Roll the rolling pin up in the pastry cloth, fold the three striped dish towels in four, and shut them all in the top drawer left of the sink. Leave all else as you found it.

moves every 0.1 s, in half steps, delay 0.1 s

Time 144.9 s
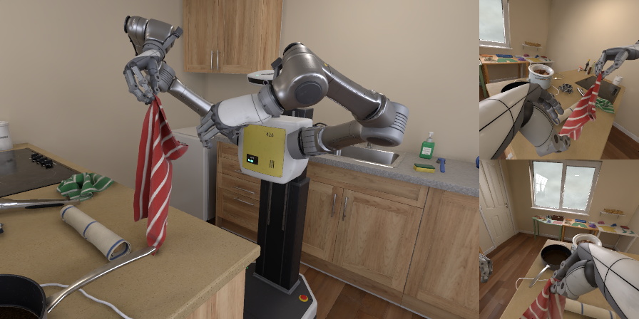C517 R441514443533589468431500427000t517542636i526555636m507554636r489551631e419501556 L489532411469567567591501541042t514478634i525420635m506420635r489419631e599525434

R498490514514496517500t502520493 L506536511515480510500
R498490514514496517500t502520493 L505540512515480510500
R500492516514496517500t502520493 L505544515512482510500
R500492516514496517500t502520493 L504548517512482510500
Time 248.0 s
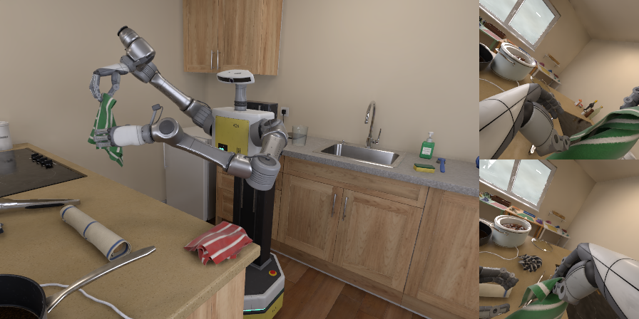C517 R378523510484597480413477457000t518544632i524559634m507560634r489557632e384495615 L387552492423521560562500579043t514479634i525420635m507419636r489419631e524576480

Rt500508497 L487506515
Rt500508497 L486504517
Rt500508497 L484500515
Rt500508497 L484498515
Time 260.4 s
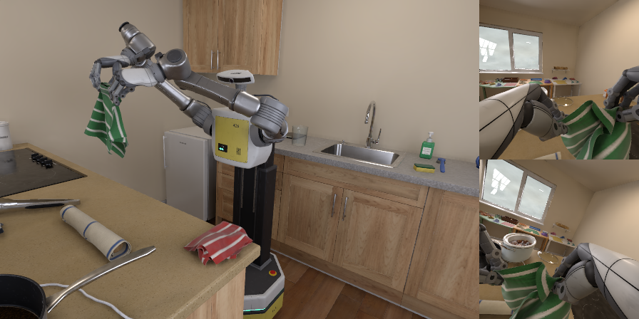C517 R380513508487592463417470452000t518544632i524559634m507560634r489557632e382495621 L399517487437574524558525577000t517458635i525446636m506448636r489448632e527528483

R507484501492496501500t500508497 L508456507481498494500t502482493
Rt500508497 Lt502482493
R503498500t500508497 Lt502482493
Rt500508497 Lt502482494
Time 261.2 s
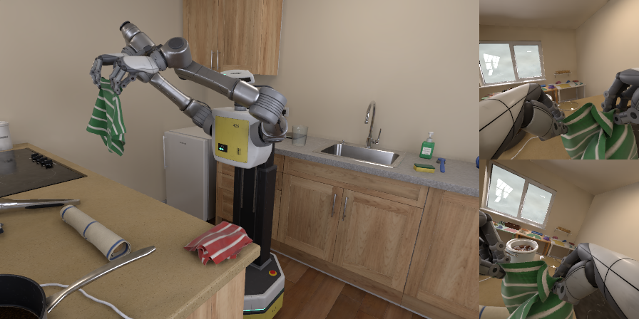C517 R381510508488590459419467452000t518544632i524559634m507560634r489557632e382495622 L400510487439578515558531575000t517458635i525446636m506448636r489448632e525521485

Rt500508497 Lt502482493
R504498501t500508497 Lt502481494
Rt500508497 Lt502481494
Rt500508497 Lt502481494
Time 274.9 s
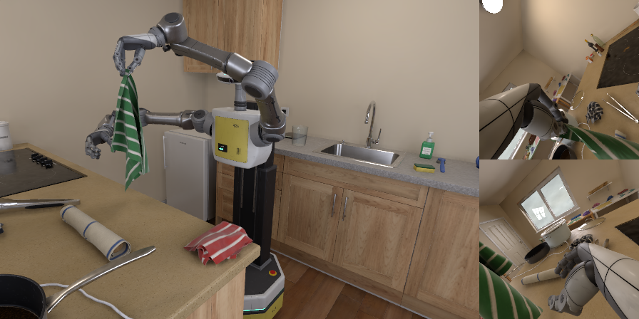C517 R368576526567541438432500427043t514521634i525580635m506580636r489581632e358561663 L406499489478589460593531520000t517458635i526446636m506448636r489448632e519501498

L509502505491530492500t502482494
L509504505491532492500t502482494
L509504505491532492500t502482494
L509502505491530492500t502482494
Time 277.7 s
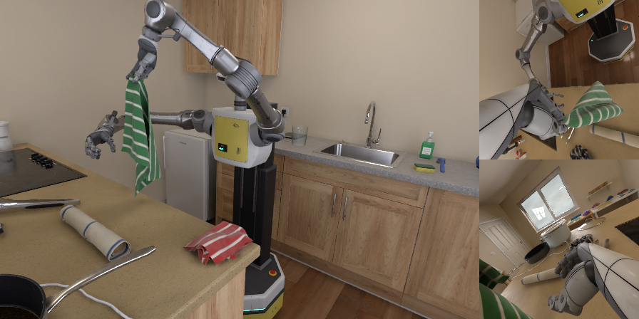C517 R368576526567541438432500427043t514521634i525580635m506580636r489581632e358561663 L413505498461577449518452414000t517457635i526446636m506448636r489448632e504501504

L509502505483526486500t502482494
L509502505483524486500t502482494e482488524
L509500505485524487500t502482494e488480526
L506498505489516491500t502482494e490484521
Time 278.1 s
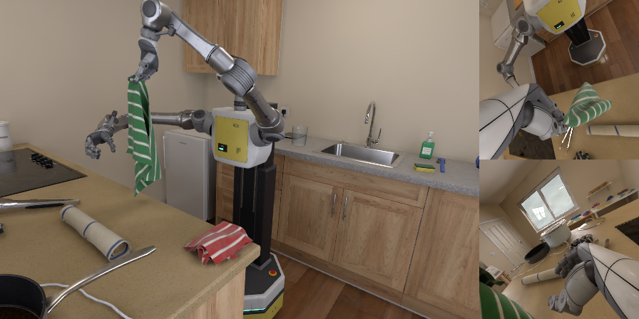C517 R367576526567541438432500427043t514521634i525580635m506580636r489581632e358561663 L413506499459575448496441419000t517457635i526446636m506448636r489448632e501499508

Lt502482494
Lt502482494
Lt502482494
Lt502482494
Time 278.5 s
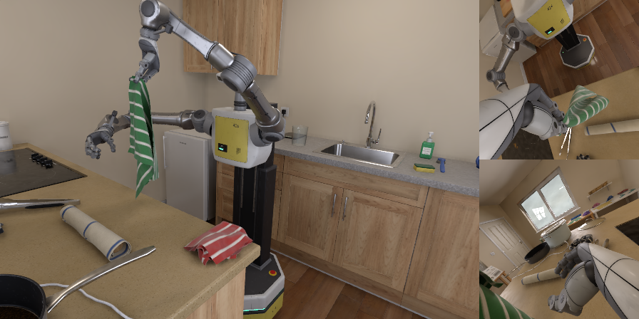C517 R368576527567541438432500427043t514521634i525580635m506580636r489581632e358561663 L414506499459574447488438423000t517457635i526446636m506448636r489448632e501497510

Lt502482494
L507498501t502482493
L507500498t502482493
Lt502482494
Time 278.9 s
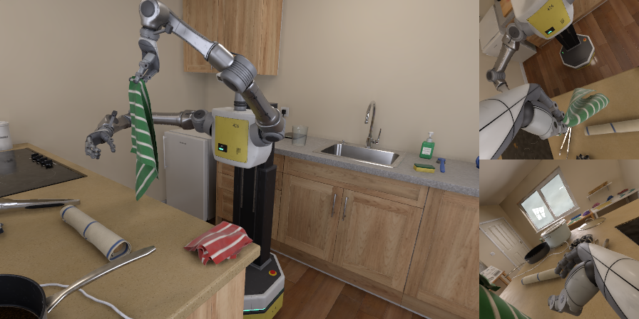C517 R367576526567541438432500427043t514521634i525580635m506580636r489581632e358561663 L414506499459574447488438423000t517457635i526446636m506448636r489448632e501497510

Lt502482494
Lt502482494
Lt502482494
Lt502482494
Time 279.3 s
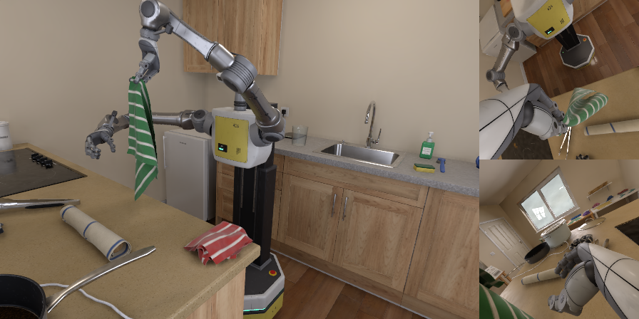C517 R367576526567541438432500427043t514521634i525580635m506580636r489581632e358561663 L414506499459574447488438423000t517457635i526446636m506448636r489448632e501497510

Lt502482494
Lt502482494
Lt502482494
Lt502482494
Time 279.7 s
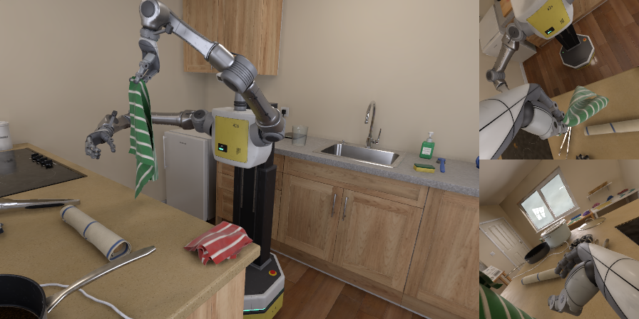C517 R368576526567541438432500427043t514521634i525580635m506580636r489581632e358561663 L414506499459574447488438423000t517457636i526446636m506448636r489448632e501497510

Lt502482494
Lt502482494
Lt502482493
Lt502482493
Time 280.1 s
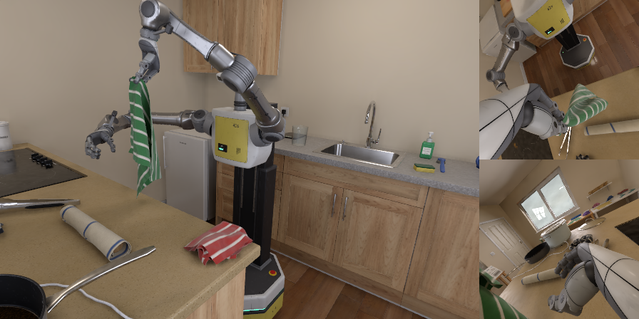C517 R368576526567541438432500427043t514521634i525580635m506580636r489581632e358561663 L414506499459574447488438423000t517457636i526446636m506447636r489448632e501497510

Lt502482494
Lt502482494
Lt502482494
Lt502482494
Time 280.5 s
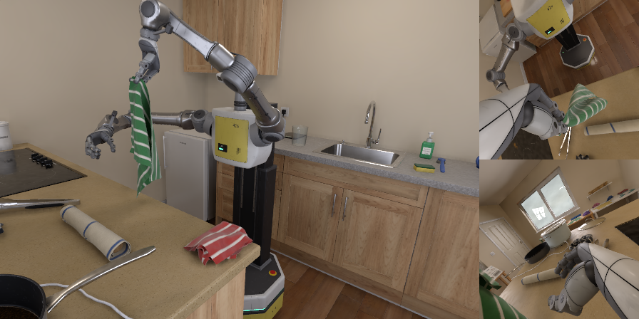C517 R368576526567541438432500427043t514521634i525580635m506580636r489581632e358561663 L414506499459574447488438423000t517457635i526446636m506448636r489448632e501497510

Lt502482494
Lt502482494
Lt502482494
Lt502482494
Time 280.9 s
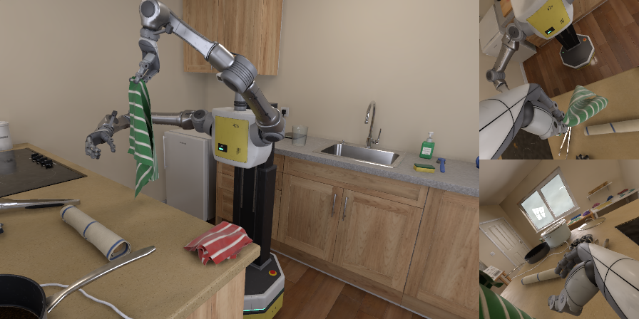C517 R368576526567541438432500427043t514521634i525580635m506580636r489581632e358561663 L414506499459574447488438423000t517457636i526446636m506447636r489448632e501497510

Lt502482494
Lt502482494
Lt502482493
Lt502482493
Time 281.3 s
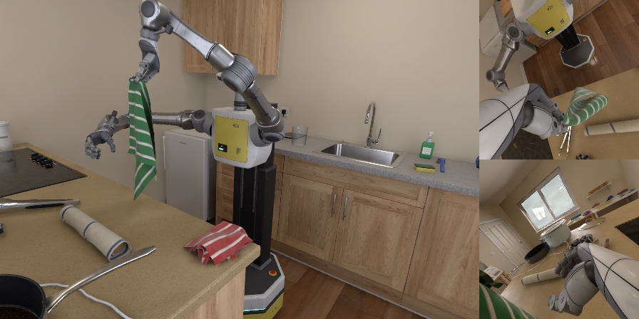C517 R368576526567541438432500427043t514521634i525580635m506580636r489581632e358561663 L414506499459574447488438423000t517457636i526446636m506447636r489448632e501497510

Lt502482494
Lt502482494
Lt502482494
Lt502482494
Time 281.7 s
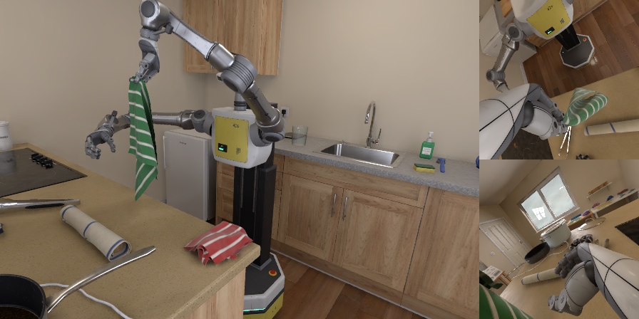C517 R368576526567541438432500427043t514521634i525580635m506580636r489581632e358561663 L414506499459574447488438423000t517457636i526446636m506447636r489448632e501497510

Lt502482494
Lt502482494
Lt502482494
Lt502482494
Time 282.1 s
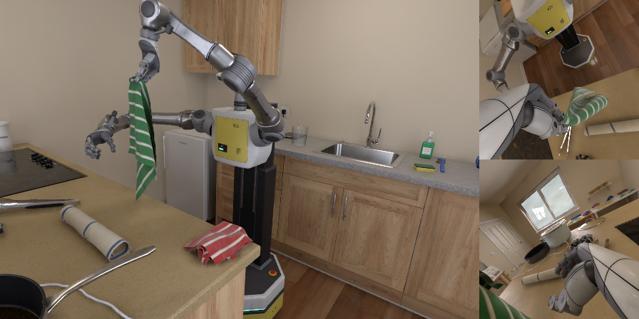C517 R368576526567541438432500427043t514521634i525580635m506580636r489581632e358561663 L414506499459574447488438423000t517457636i526446636m506447636r489448632e501497510

Lt502482493
Lt502482493
Lt502482494
Lt502482494
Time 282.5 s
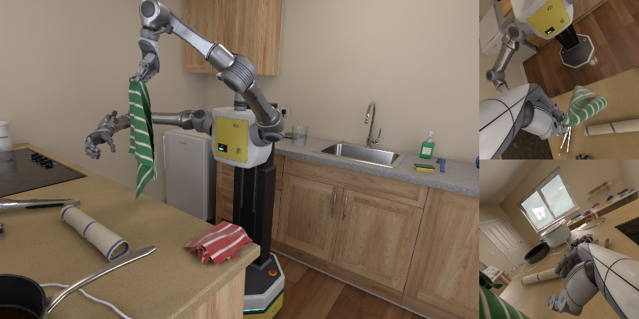C517 R368576526567541438432500427043t514521634i525580635m506580636r489581632e358561663 L414506499459574447488438423000t517457635i526446636m506448636r489448632e501497510

Lt502482494
Lt502482494
Lt502482494
Lt502482494
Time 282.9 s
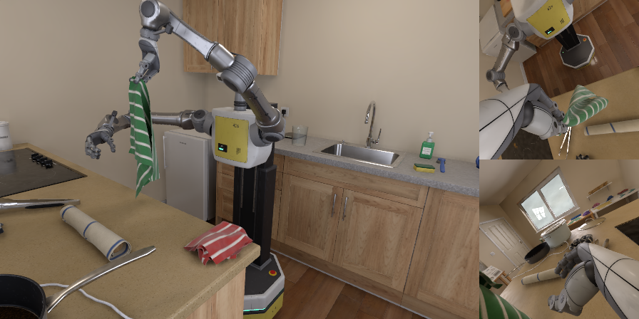C517 R368576526567541438432500427043t514521634i525580635m506580636r489581632e358561663 L414506499459574447488438423000t517457636i526446636m506447636r489448632e501497510

Lt502482494
Lt502482494
Lt502482493
R503498500 Lt502482493
Re500502494 Lt502482494e497498497
Re500500494 L504500501t502482494e498494493
Re500498494 Lt502482494e499492489
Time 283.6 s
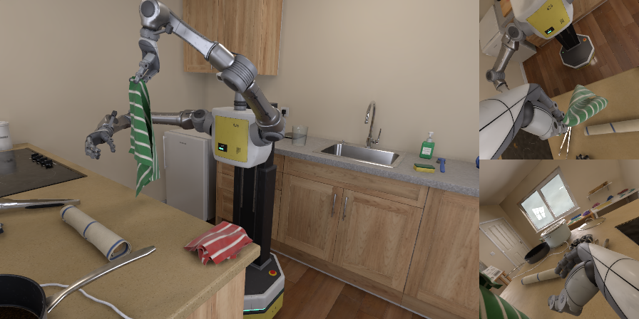C517 R367576526567541438432500427043t514521634i525580635m506580636r489581632e358561663 L414506499459574447488438423000t517457635i526446636m506447636r489448632e501497510

R504500501e501498496 Lt502482494e502492486
Re501496496 Lt502482494e502488483
Re501496496 Lt502482494e503486481
Re501496496 Lt502482494e503484481
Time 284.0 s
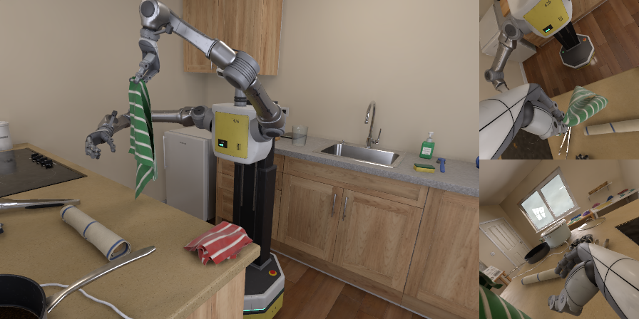C517 R368576526567541438432500427043t514521634i525580635m506580636r489581632e358559663 L414506499459574447488438423000t517457636i526446636m506447636r489448632e503494506

R503500500e502496494 L504500501t502482494e503482481
Re502496494 Lt502482493e503482481
Re504496495 Lt502482493e503482481
Re504496495 Lt502482494e503482481
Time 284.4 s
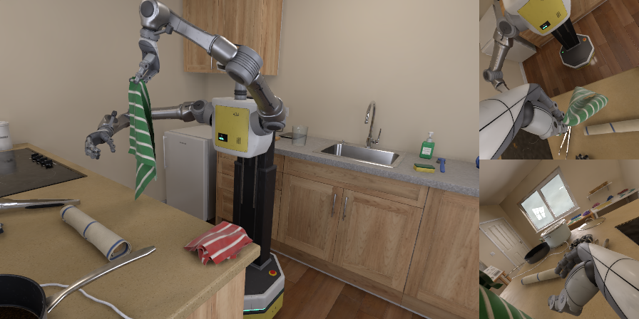C517 R367576526567541438432500427043t514521634i525580635m506580636r489581632e358557663 L414506499459574447488438423000t517457635i526446636m506447636r489448632e505490502

Re505496494 Lt502482494e502482483
Re505496494 Lt502482494e503482484
Re507496495 Lt502482494e502482486
Re507498495 Lt502482494e500482487
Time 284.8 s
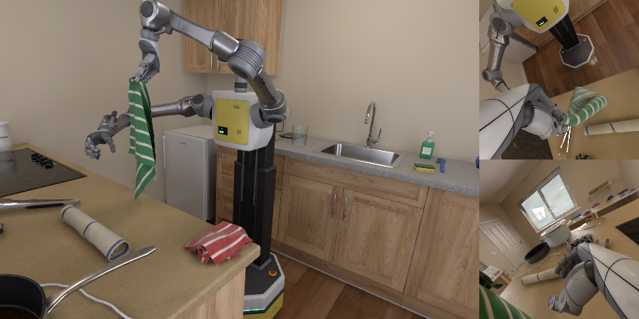C517 R367576526567541438432500427043t514521634i525580635m506580636r489581632e359555663 L414506499459574447488438423000t517457636i526446636m506447636r489448632e507485498

Re508498494 Lt502482494e500484487
Re508496494 Lt502482494e500482487
R504498501e508496494 Lt502482494e499482489
Re508498494 L506496502500502500500t502482493e498486490
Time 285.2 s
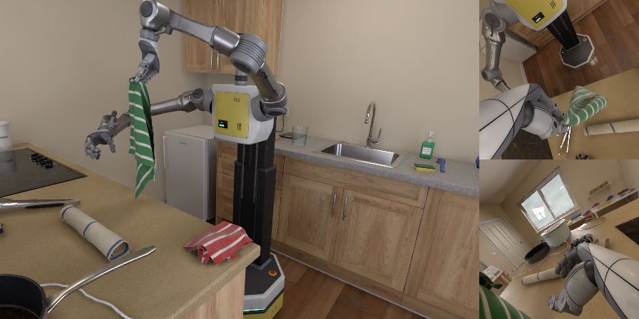C517 R367576526567540438432500427043t514521634i525580635m506580636r489581632e361554662 L414506499459574447488438423000t517457636i526446636m506447636r489448632e509481495

Re505500494 Lt502482493e495492493
R503496500e505500494 Lt502482494e495494496
Re504504493 Lt502482494
R504496501 Lt502482494
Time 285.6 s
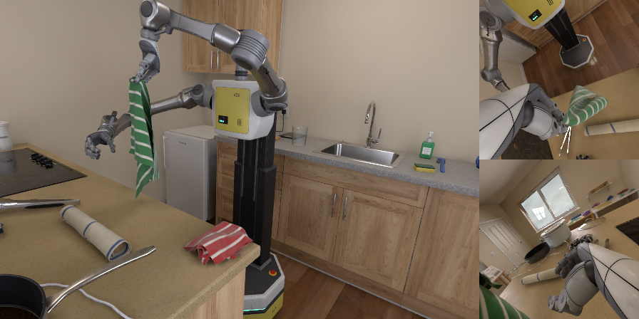C517 R367576526567541438432500427043t514521634i525580635m506580636r489581632e362553662 L414506499459574447487438423000t517457635i526446636m506447636r489448632e509478493

R504496501 Lt502482494
Lt502482494
Lt502482494
Lt502482494
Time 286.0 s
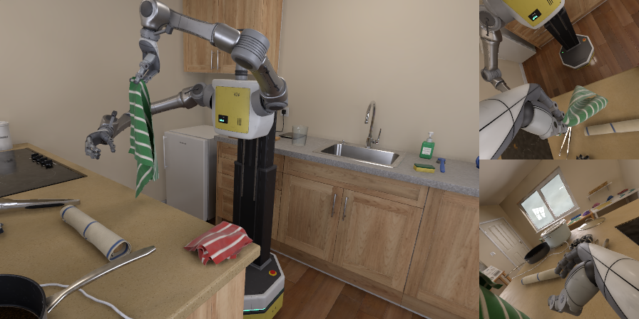C517 R367576526567541438432500427043t514521634i525580635m506580636r489581632e362553662 L414506499459574447487438423000t517457636i526446636m506447636r489448632e509478493

Lt502482494
Lt502482493
Lt502482493
Lt502482494
L503496500501498498500t502482494
L501492498504488493500t502482494
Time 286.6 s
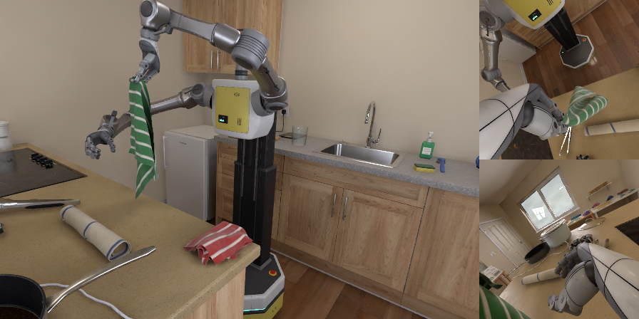C517 R367576526567541438432500427043t514521634i525580635m506580636r489581632e362553662 L414506499459574447487438423000t517457635i526446636m506447636r489448632e509478493

L498488499503476487500t502482494
L496486499506472484500t502482494
L496488499507470482500t502482494
L497488497506470484500t502482494
